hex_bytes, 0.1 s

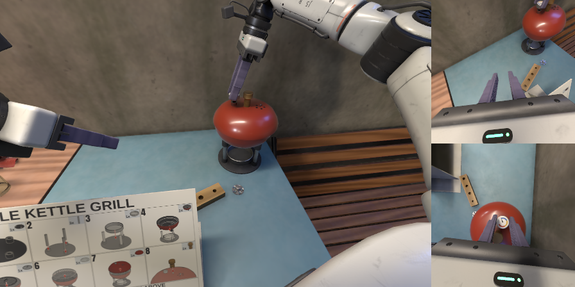R 55 233 530, -27 96 -1, -3 1 100, 35. L -238 232 285, 21 75 63, 95 0 -31, 30. Base. Head -27 40. Camera 516, 0 64 77, 100 0 0

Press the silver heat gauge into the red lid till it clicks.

7F9800819800800800CE1800800800800800800C3F800800800800800
